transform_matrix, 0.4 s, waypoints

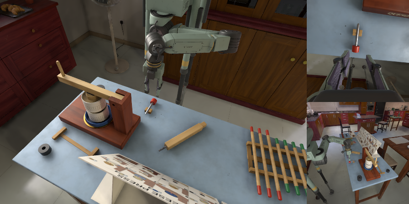R 536 89 900, 0 0 -100, 10 -100 0, 46. Base. Camera 1126 335 1518, -62 -25 -75, -41 91 3
matrix: 0.995 0.099 0.001 0.536 0.099 -0.995 -0.005 0.089 0.001 0.005 -1.000 0.900; gripper: 0.046
base: 0.000 0.000 0.000

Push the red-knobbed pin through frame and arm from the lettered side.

matrix: 1.000 -0.014 0.003 0.529 -0.014 -1.000 -0.007 0.098 0.003 0.007 -1.000 0.827
